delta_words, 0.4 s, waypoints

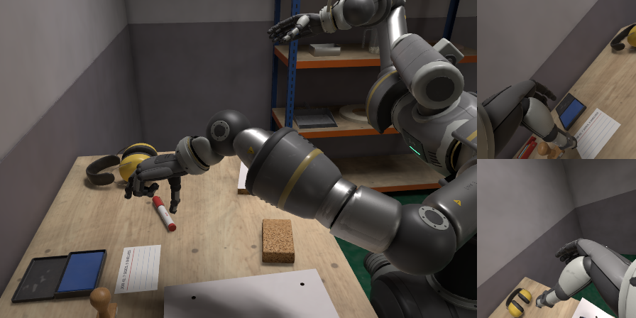R 103 170 1033, -85 45 -29, -33 -2 94, 73, tips 13 -4 104, 18 82 105, 3 82 105, -10 82 102, -24 83 88. L -159 380 583, -30 95 -2, 95 30 -11, 49, tips 13 4 104, 13 -79 105, 5 -36 63, -8 -34 56, -18 -33 50. Camera 1430, 0 45 89, 100 0 0

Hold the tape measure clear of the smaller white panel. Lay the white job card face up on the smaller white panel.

R right 4 down 81 away 5 tipaway 2 cw 8 tipright 15 close 17t500516501i500491501m500492500r500495500l500495502 L left 27 down 51 near 3 tipaway 1 tipright 11 close 16t500485499i500512499m500500498r500500499l501500499
